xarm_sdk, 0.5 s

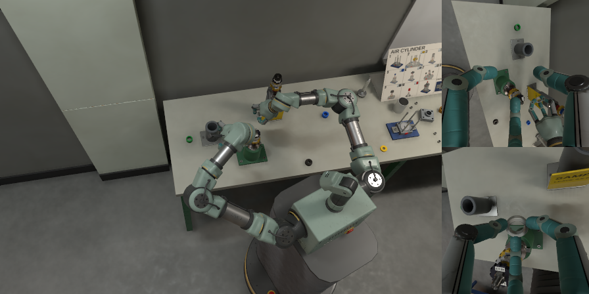R 588 -34 1059, 41 13 -90, -73 -54 -41, 27, tips 0 -21 146, 23 13 146, -14 9 146. L 491 213 1209, 49 0 -87, 87 13 48, 60, tips 0 38 147, 33 -19 147, -33 -19 147. Base. Camera -209 660 2692, 40 -24 -88, -49 -87 2
right.set_servo_cartesian([587.8, -33.6, 1058.8, -155.4, -7.2, -56.7])
right.set_gripper_position(162)
right.move_thumb(0.0, -21.5, 146.2)
right.move_index(23.0, 12.7, 146.3)
right.move_middle(-14.2, 8.9, 145.5)
left.set_servo_cartesian([490.5, 212.8, 1209.3, 151.0, 3.7, 96.3])
left.set_gripper_position(359)
left.move_thumb(0.0, 38.0, 146.7)
left.move_index(32.6, -19.3, 146.7)
left.move_middle(-32.6, -19.3, 146.5)
base.move(0.0, 0.0, 0.0)

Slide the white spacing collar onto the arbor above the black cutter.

right.set_servo_cartesian([520.0, 27.3, 1111.7, -179.4, -0.3, -54.3])
right.set_gripper_position(71)
right.move_thumb(0.0, -8.5, 140.2)
right.move_index(6.9, 1.8, 138.3)
right.move_middle(-1.2, 2.0, 138.6)
left.set_servo_cartesian([490.6, 214.6, 1208.8, 151.0, 3.8, 96.3])
left.move_thumb(0.0, 38.9, 146.8)
left.move_index(33.2, -19.7, 146.8)
left.move_middle(-32.4, -19.3, 146.5)
base.move(0.1, 0.1, 0.0)
